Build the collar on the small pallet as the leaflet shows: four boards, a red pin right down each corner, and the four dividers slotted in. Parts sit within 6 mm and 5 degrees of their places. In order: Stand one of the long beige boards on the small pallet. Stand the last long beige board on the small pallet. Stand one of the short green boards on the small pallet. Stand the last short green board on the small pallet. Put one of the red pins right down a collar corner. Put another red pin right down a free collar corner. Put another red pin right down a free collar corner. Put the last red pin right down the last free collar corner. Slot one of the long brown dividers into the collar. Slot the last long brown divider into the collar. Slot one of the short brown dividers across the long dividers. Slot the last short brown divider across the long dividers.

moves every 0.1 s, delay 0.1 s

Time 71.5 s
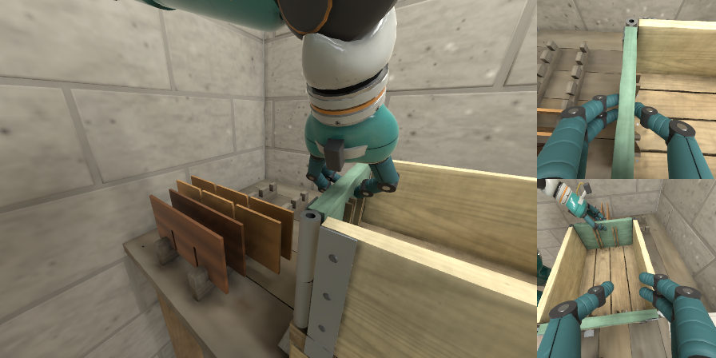C520 R611497272444565552568500574034t500474646i512525647m488525647e619490179 L530528313536578551580502440013t500515644i512485646m488485646e450456320 E531521

hold
L500501500t500477488i500520491m500520491
Lt500492497i500507498m500507498
Lt500501500i500499500m500499500
Lt500502500i500498500m500498500
Lt500503500i500497500m500497500
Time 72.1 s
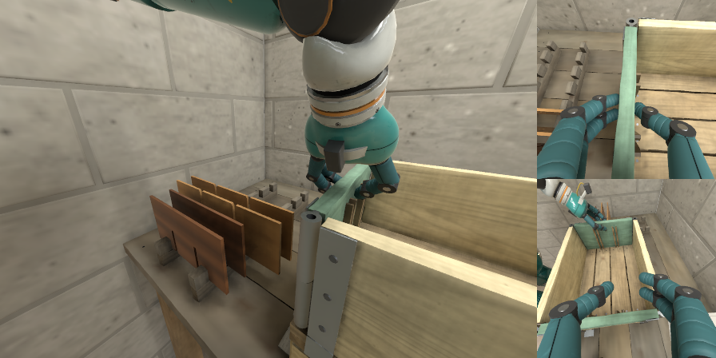C520 R611498272444565552568500574034t500474646i512525647m488525647e619490179 L530528313536578551580502440017t500517645i512483646m488483646e450457321 E531521

Lt500504500i500496500m500496500
Lt500509501i500491500m500491500
hold
hold
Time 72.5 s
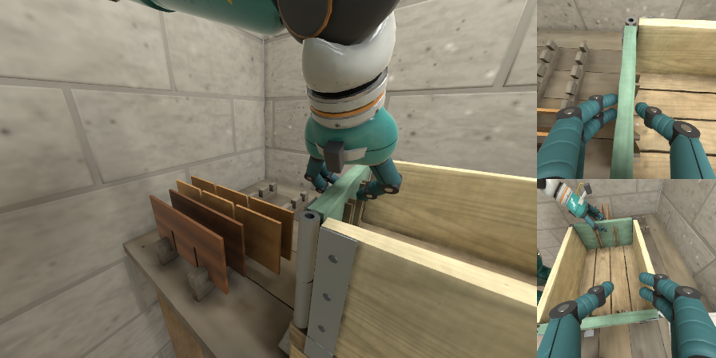C520 R611498272444565552568500574034t500474646i512525647m488525647e619490179 L530529313536578551580502440030t500524645i512477646m488477646e450457321 E531521

hold
R501500499 L500498500t500501500
R503501493499502499500 L500492500t500501500
R506502484498504498500 L500484500
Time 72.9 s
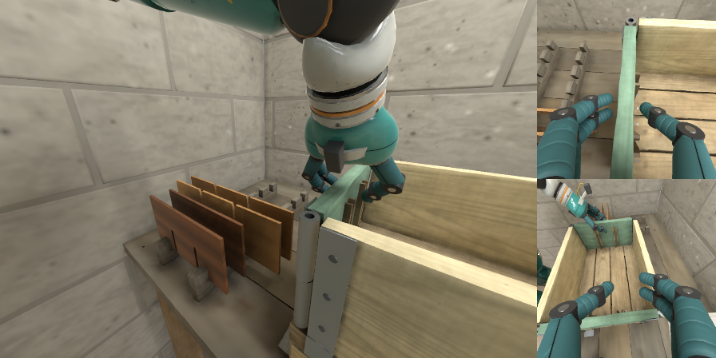C520 R612498271444565552568500573034t500474646i512525647m488525647e619489177 L530528312536578551580502440037t500527645i512473646m488473646e450456320 E531521

R511503472496506497500 L500472500
R516505463495508497500 L498464501
R519506456494510496500 L493459505501500499500e482473494
R520508452494511496500 L485461510501501499500e471475494
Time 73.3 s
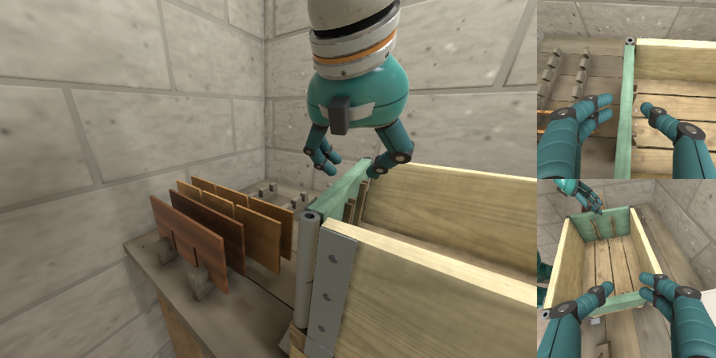C520 R617500258453570553575501566034t500474646i512525647m488525647e617485161 L530515313536578551580502440037t500528645i512473646m488473646e445447319 E531521

R520507450493512495500 L476471516502503498500e457485495
R519507451493511495500 L469484521502504498500e448496495
R519507452493511495500 L465492524502505498500e443501492
R520511452492511495500 L464495525502505497500e443502487
